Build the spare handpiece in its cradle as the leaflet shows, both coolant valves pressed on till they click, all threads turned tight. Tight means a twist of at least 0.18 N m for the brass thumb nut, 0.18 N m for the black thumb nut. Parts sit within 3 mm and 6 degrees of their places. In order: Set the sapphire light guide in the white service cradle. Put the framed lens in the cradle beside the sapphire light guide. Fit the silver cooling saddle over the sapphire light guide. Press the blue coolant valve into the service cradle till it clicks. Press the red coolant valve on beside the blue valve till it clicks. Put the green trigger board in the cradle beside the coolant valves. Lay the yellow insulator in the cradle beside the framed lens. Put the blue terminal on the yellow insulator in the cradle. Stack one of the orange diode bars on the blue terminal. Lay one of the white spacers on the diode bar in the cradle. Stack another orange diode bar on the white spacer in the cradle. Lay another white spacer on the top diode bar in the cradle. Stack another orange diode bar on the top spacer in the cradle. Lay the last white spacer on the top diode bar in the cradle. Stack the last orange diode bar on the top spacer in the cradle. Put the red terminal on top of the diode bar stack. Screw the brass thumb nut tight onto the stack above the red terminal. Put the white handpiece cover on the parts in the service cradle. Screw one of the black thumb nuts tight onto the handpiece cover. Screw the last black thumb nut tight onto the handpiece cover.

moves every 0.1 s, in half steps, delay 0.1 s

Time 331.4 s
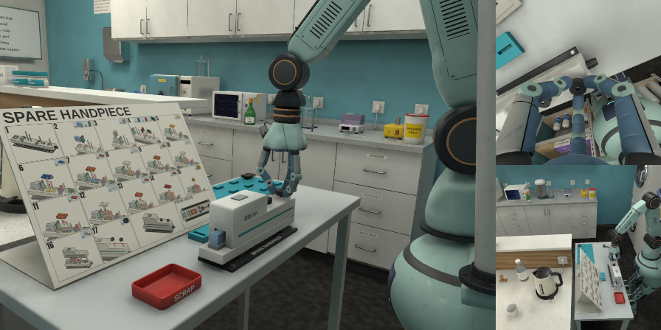C512 R523559457500600500600500491021t500481646i516508647m484510646e576432435

R500500500500410500500
R500500500500392500500i501500500
R500500500500388500500i501501500
R500500500500386500500
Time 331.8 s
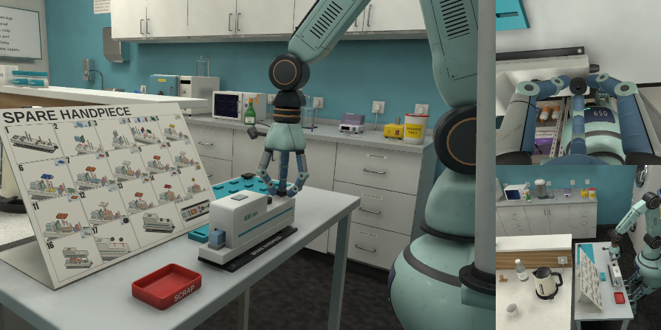C512 R523559457500600500589500546027t500478646i519510646m481511646e576432434

R500500500500384500500t500499500i501501500m499501500
R500500500500386500500
R500500500500386500500
R500500500500386500500
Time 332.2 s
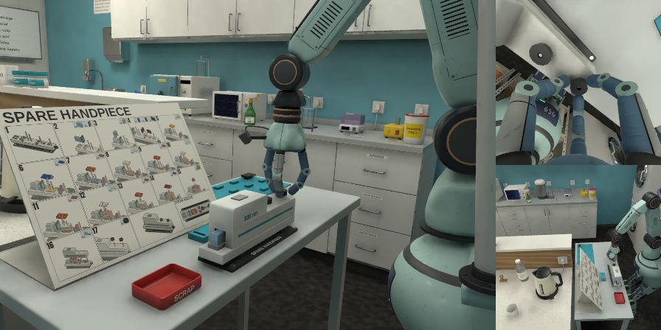C512 R523559457500600500523500597029t500478646i520511647m481511646e576432434

R500500500500386500500
R500500500500384500500
R500500500500384500500
R500500500500386500500
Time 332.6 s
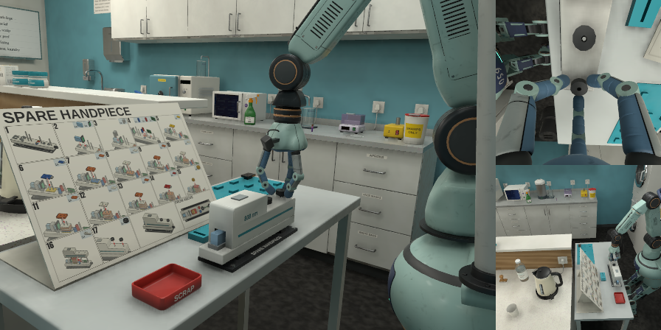C512 R523559457500600500450500586029t500477646i520511647m480512646e576432434

R500500500500384500500
R500500500501386498500
R500500500501384498500
R500500500500384500500
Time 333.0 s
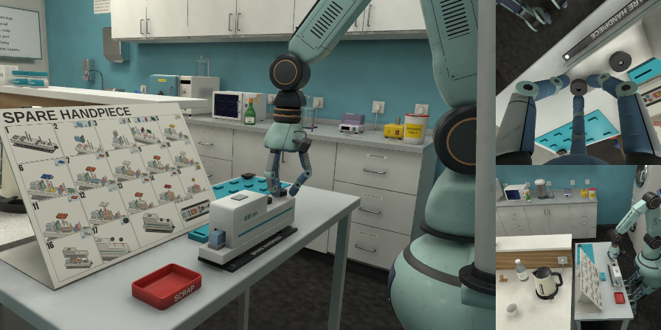C512 R523559457500600500400500508029t500477646i520511647m480512646e576432434

R500500500500384500500
R500500500500386500500
R498500499500386500500
R500500500500384500500
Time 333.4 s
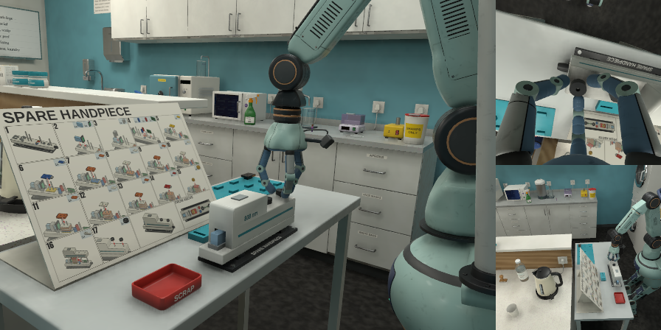C512 R523559457500600500430500429029t500477646i520511647m480512646e576432435

R500500500500386500500
R500500500500386500500
R500500500502386501500
R500500500502386501500t500505500i496498500m503498500
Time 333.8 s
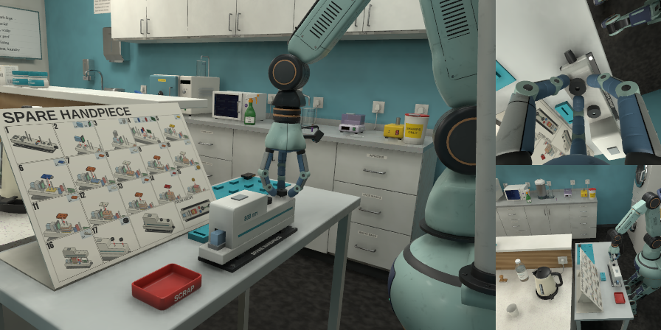C512 R523559457500600499508499400029t500477646i520511647m480512646e576432435

R500500500500398500500
R500500500500418500500i496498500
R500500500500452500500t500501500i499500500
R500500500500482500500t500506497i493495496m506496497
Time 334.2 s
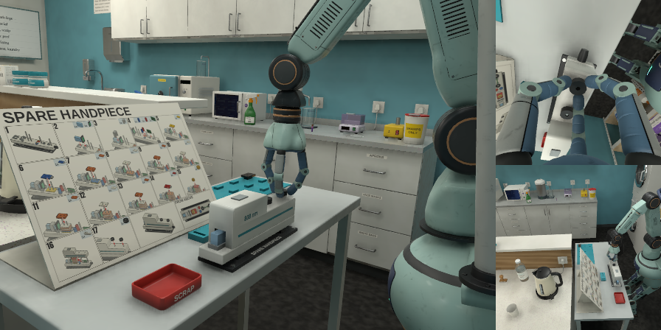C512 R523559457500600500574500432023t500481647i517510647m483510646e576432434

Rt500511494i486491492m512493493
Rt500516492i482488489m517490490
R500498500500506500500t500512494i486490492m513492493
R500498500500534500500t500509496i489492494m509494495
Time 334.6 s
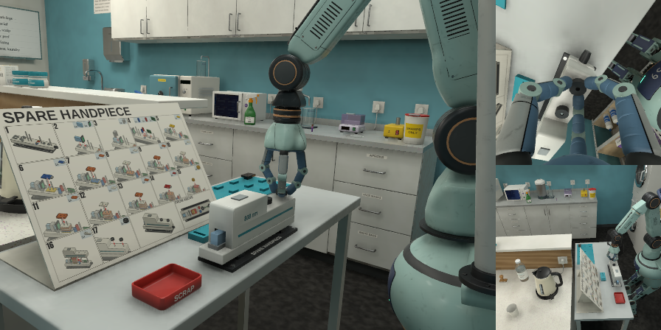C512 R523560457500600500579500438019t500482646i515510646m485509645e576432435

R500498500500566500500
R500498500500592500500
R500498500500608500500t500511496i488492494m510493495
R500498500500612500500t500512495i486491492m511491494
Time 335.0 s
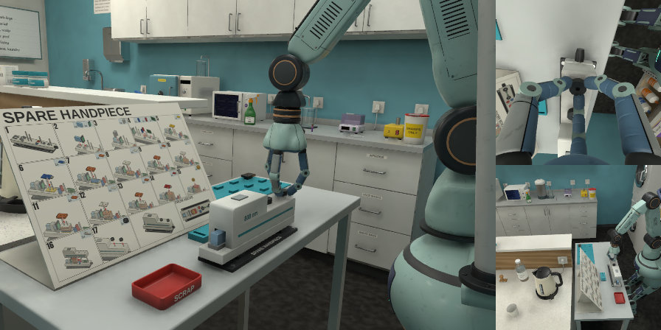C512 R523560457500600500545500411019t500482646i515509646m485510645e576432435

R500498500500614500500t500514494i485490491m513490493
R500498500500614500500t500514493i484489490m514489492
R500498500499616502500
R502498501499616502500
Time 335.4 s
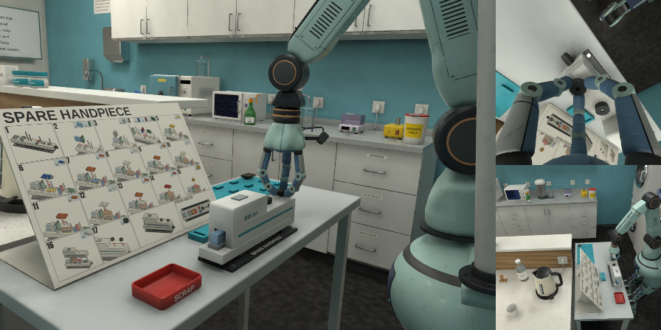C512 R523560457500600500463500407019t500482646i515509646m486510645e576432435

R502498501500616500500
R502498501498616499500
R502498501498614499500
R502498499500616500500
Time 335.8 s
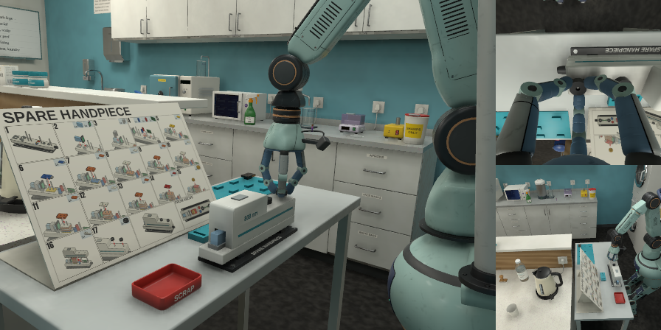C512 R523560457500600500405500468019t500482646i515509646m486510645e576432435

R502498499500614500500
R502498499500614500500
R502498499500614500500
R502498499500616500500i484488490m513488491
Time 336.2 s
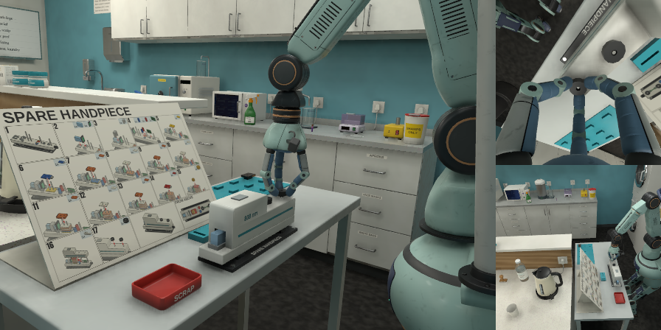C512 R523560457500600500414500551019t500482646i515509646m486510645e576432435

R502498499500614500500
R501498498499614502500
R501498498499614502500
R501498498500616500500
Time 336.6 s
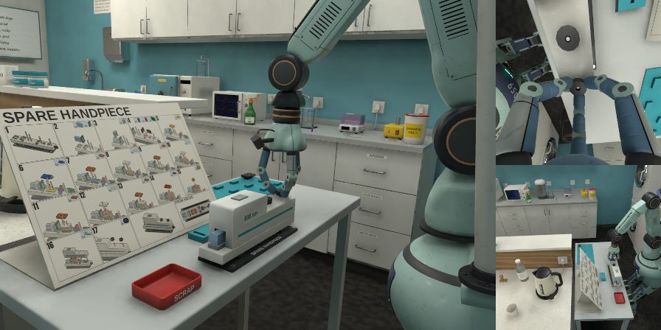C512 R523560457500600500483500598019t500482646i515509646m486510645e576432435

R501498498500614500500
R501498498500614500500
R501498498500616500500
R501498498500614500500m512487492
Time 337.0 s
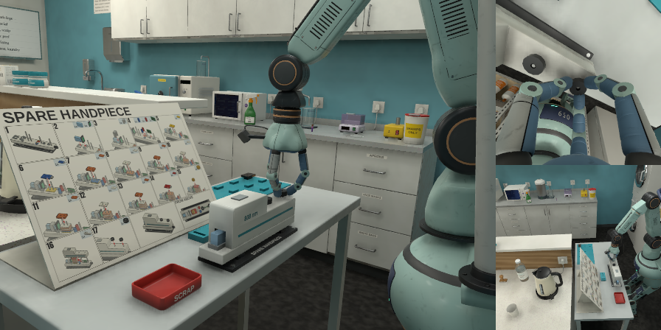C512 R523560457500600500564500577019t500482646i515509646m486510645e576432435

R501498498499612502500t500511495i487492493m509491494
R501498498499600502500t500504498i495497498m503497498
R498498499500576500500t500499500i501501500m499501500
R498498499500514500500t500497500i503502500m497502500
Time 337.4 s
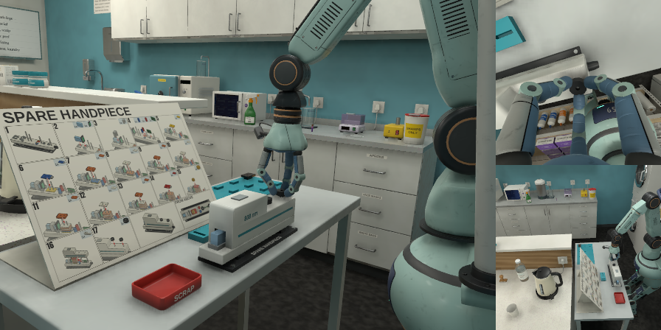C512 R523560457500600500599500515019t500482646i516509646m486509645e576432435

R500498500500450500500
R500500500500412500500
R500500500500392500500
R500500500500386500500
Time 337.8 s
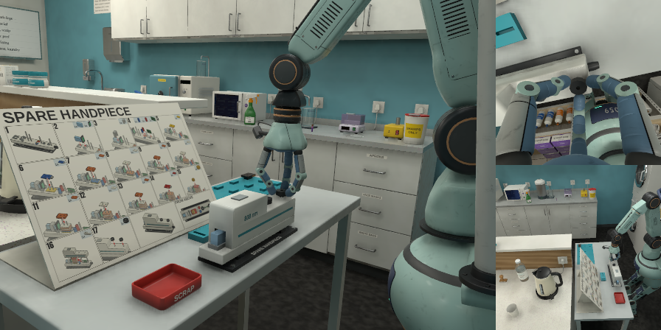C512 R523559457500600500596500528026t500479646i518511646m484511645e576432435

R500500500500386500500t500499500m499500501
R500500500500386500500i501501500m498500501
R500500500500384500500
R500500500502384501500
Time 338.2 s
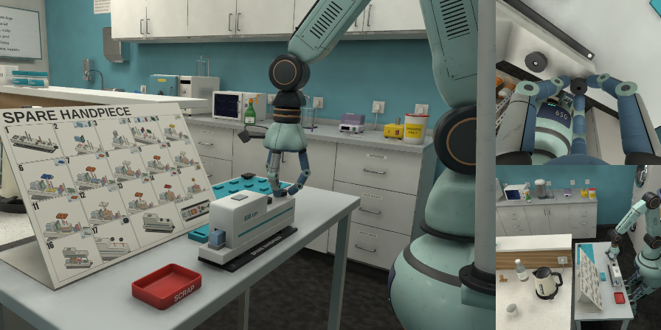C512 R523559457500600500541500591027t500478646i519511646m482512646e576432435

R500500500502384501500m498500500
R500500500500386500500
R500500500501384498500t500499500
R500500500501384498500
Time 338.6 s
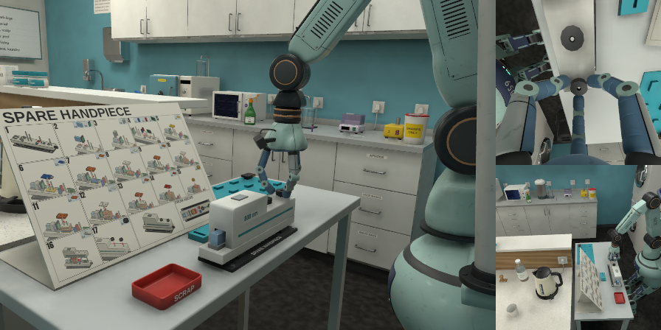C512 R523559457500600500457500590029t500478646i520511646m481511646e576432434

R500500500500384500500
R500500500500386500500
R500500500500386500500
R500500500500384500500
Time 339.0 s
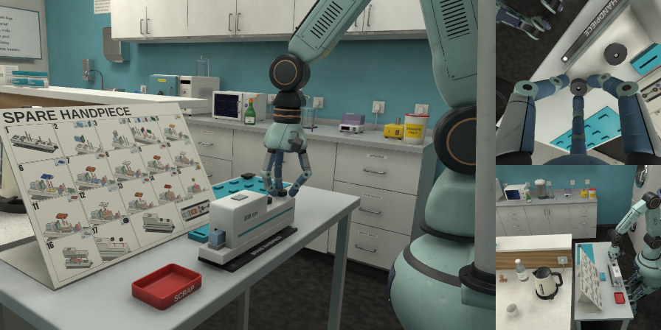C512 R523559457500600500404500526030t500477646i520511646m480511646e576432434

R500500500500386500500
R500500500501386498500
R500500500501386498500
R500500500500384500500
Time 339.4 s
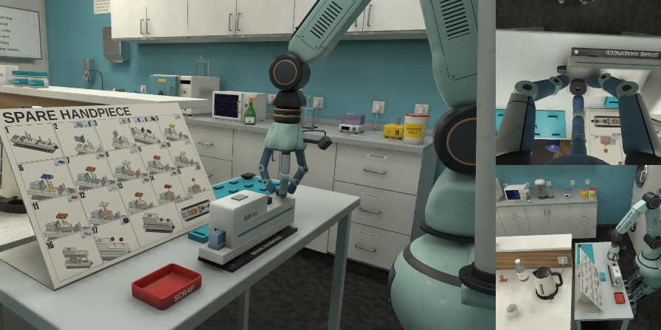C512 R523559457500600500412500453030t500477646i520511646m480511646e576432435

R500500500500386500500
R500500500500384500500
R500500500500384500500
R500500500500384500500
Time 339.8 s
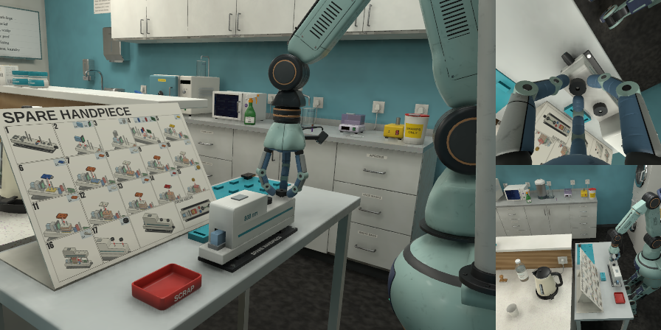C512 R523559457500600500489500401030t500477646i520511646m480511646e576432435

R500500500500388500500t500504500i497498500m503498500
R500500500500400500500
R500500500500418500500t500504500i497498500
R500500500500450500500t500504500i497498500m503498500
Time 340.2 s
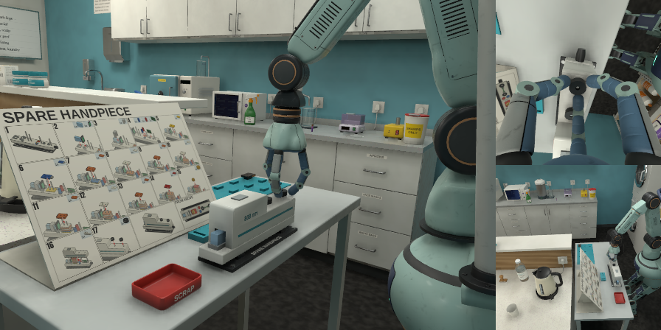C512 R523559457501600500565499424026t500479646i518510646m482510646e576432435

Rt500503498i496498498m504498498
Rt500509496i489494495m510495495
Rt500510495i488493493m511494494
R500500500499506502500t500511496i488493494m511494495
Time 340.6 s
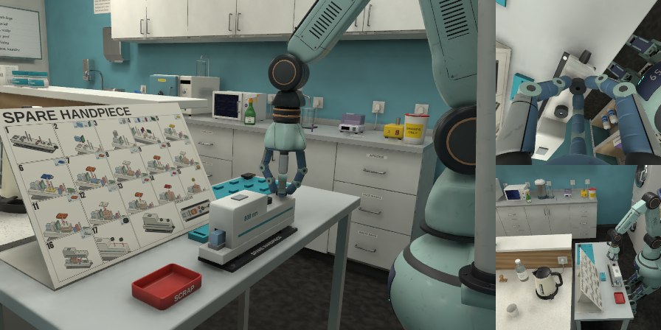C512 R523560457501600500580499440021t500481646i516510646m484509645e576432435

R500500500499534502500t500512495i487492493m512493494
R501500498500566500500t500509496i489493494m511493495
R501500498500590500500t500509496
R500500500500606500500t500510495i487494493m511492494
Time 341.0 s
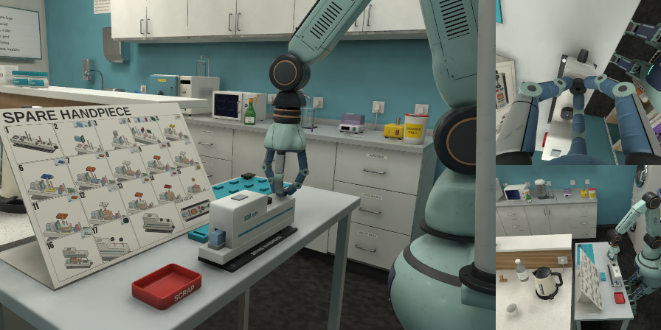C512 R523560457500600500563500422020t500482646i516508646m485509645e576432435

R500500500500614500500t500512495i485493493m512491493
R500500500500616500500t500513493i483492491m514490491
R500500500500616500500t500514494m515489491
R500500500500614500500
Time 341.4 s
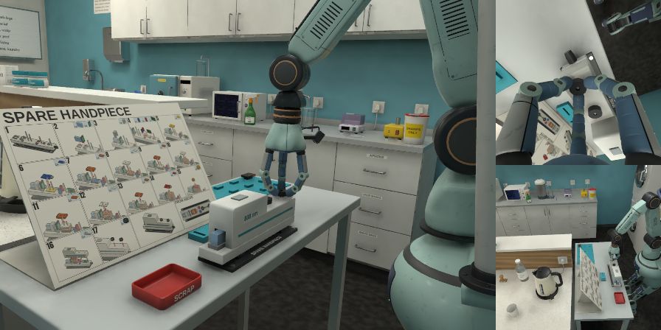C512 R523560457500600500484500401019t500482646i515509646m485509645e576432434

R500500500498614499500
R500500500498614499500
R500500500500614500500
R500500500500614500500
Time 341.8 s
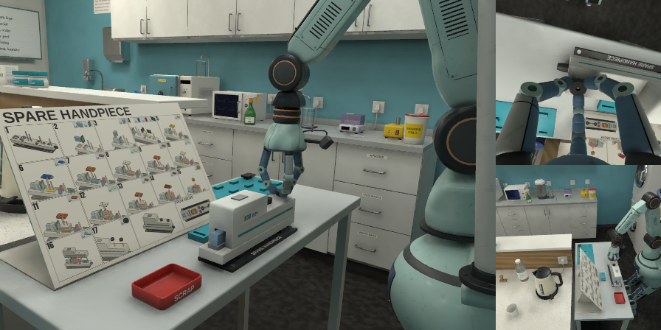C512 R523560457500600500421500439019t500482646i515509646m485509645e576432435

R502500501500616500500
R502500501500616500500
R502500501500614500500
R502500501499614502500
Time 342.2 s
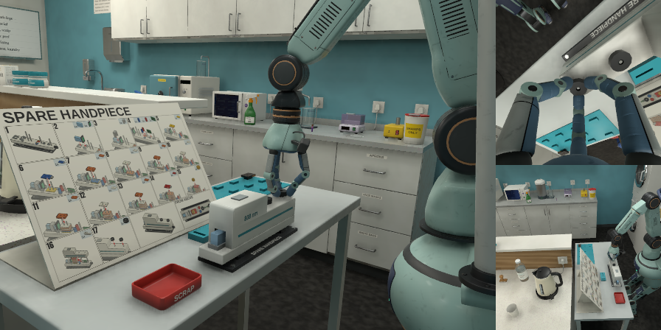C512 R523560457500600500405500531019t500483646i515509646m485509645e576432435

R502500501499616502500
R502500499500616500500
R502500499500616500500i482491490m515488490
R502500501500616500500
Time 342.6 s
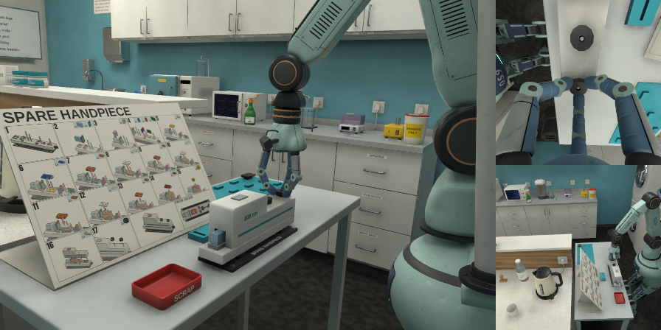C512 R523560457500600500452500588019t500483646i515509646m485509645e576432435

R502500501500614500500
R502500499500614500500
R502500499500616500500
R502500499500616500500
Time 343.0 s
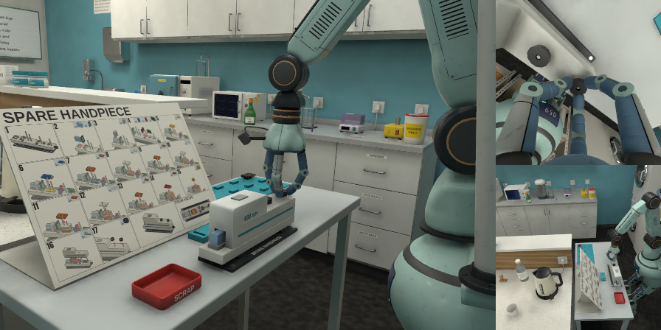C512 R523560457500600500545500589019t500483646i515509646m485509645e576432435

R501500498500614500500
R501500498500612500500t500510495i486493493m511491494
R501500498500600500500t500503498i495498498m504497498
R501500498500578500500t500499500i501500500m499500500
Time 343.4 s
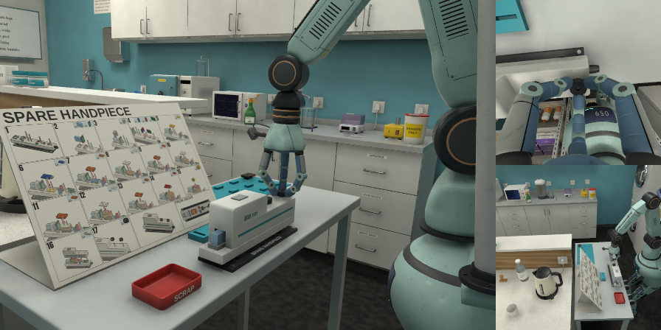C512 R523560457500600500597500525019t500482646i515509646m485509645e576432435

R501500498500514500500t500497500i503502500m497502500
R501500498500450500500
R500500500500410500500
R500500500500392500500
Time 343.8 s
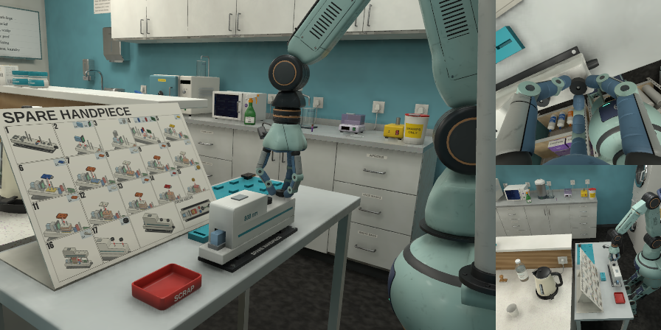C512 R523560457500600500599500510025t500479646i518510646m483511645e576432435

R500500500500386500500t500499500
R500500500500386500500m499500500
R500500500500386500500i501500500
R500500500500386500500m499500501
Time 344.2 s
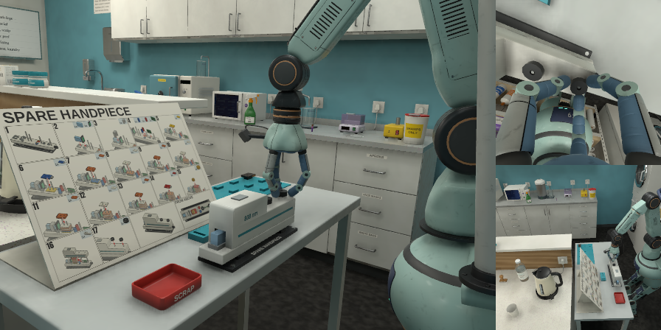C512 R523560457500600500568500574027t500479646i519511646m482511646e576432435

R500500500500386500500t500499500m499500501
R500500500500384500500m499500501
R500500500500384500500
R500500500500384500500m499500500
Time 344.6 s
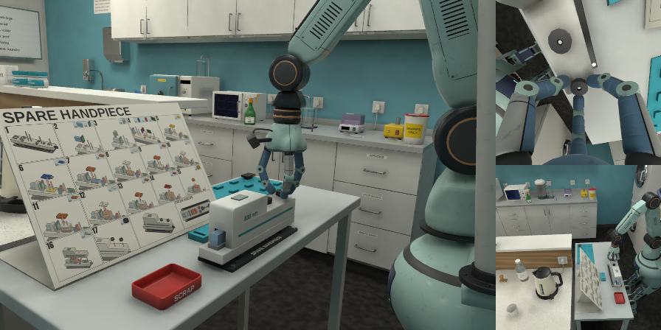C512 R523560457500600500478500597029t500477646i520511646m481511646e576432435

R500500500500386500500
R500500500500384500500
R500500500501384498500
R500500500501384498500
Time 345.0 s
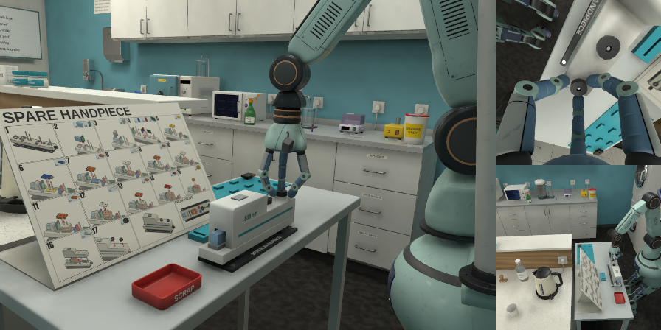C512 R523560457500600500411500546029t500477646i520511646m480511646e576432435

R500500500500386500500
R499500502500386500500
R500500500500386500500
R500500500500386500500
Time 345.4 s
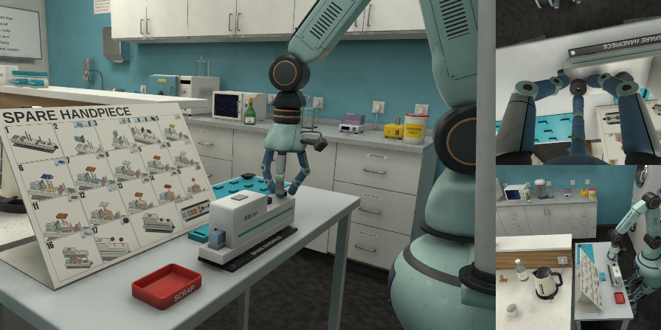C512 R523560457500600500408500462029t500477646i520511646m480511646e576432435

R500500500500384500500
R500500500500384500500
R500500500500384500500
R500500500502384501500
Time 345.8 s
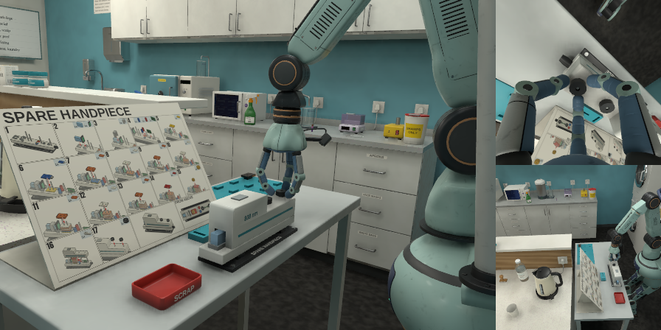C512 R523560457500600499469500405029t500477646i520511646m480511646e576432435

R500500500502386501500
R500500500500386500500t500504500i497498500m504498500
R500500500500400500500
R500500500500418500500t500504500m504498500
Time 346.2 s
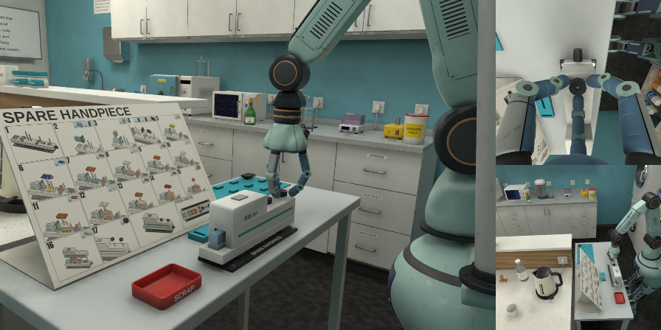C512 R523560457500600500552500414029t500478646i519511646m480511646e576432435

R500500500500452500500t500499500i500501500m501500500
R500500500500484500500t500505497i494497497m507496496
Rt500510495i488494494m512493493
Rt500507497i493496496m507496496
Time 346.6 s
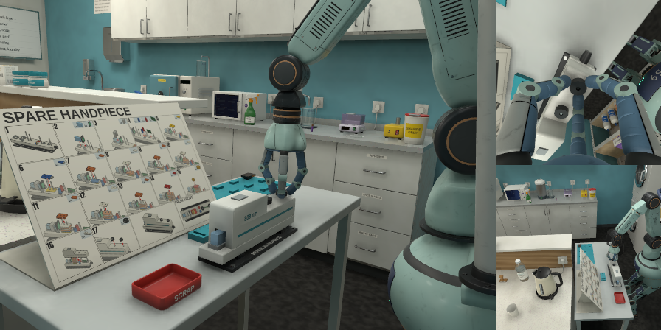C512 R523560457500600500580500441023t500480646i517510646m484509646e576432435

R500498500500506500500t500508497i491495496m509495496
R500498500500534500500t500513495i485491492m515491492
R500498500500566500500t500514494i484491491m516491491
R500498500500592500500m516490491
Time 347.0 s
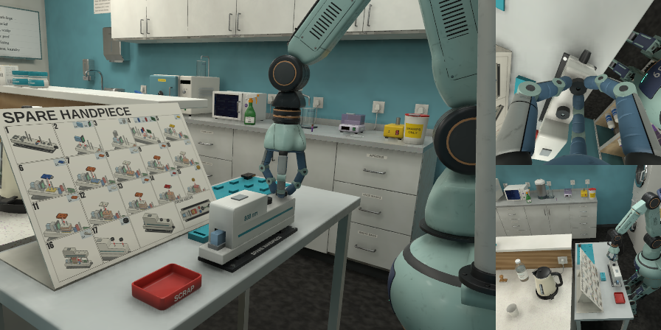C512 R523560457500600500574500432020t500481646i516508645m485509645e576432435

R500498500500608500500t500514493i482492490m516489490
R501498498500614500500t500516492i480491488m519487488
R501498498500614500500t500518491i477490487m521485486
R500498500500614500500t500519490i476489485m522485485
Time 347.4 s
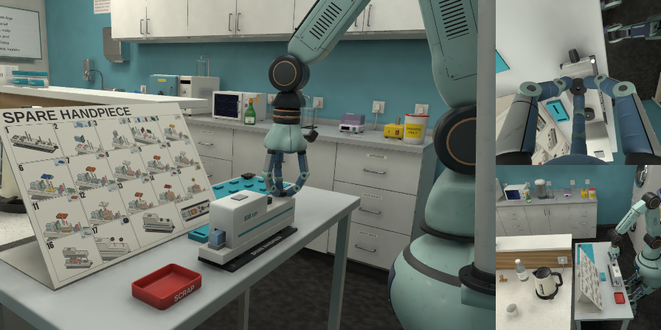C512 R523560457500600500506500400019t500482646i516507645m486509645e576432435

R500498500500616500500
R500498500500616500500i477490486
R500498500499616502500
R500498500499614502500
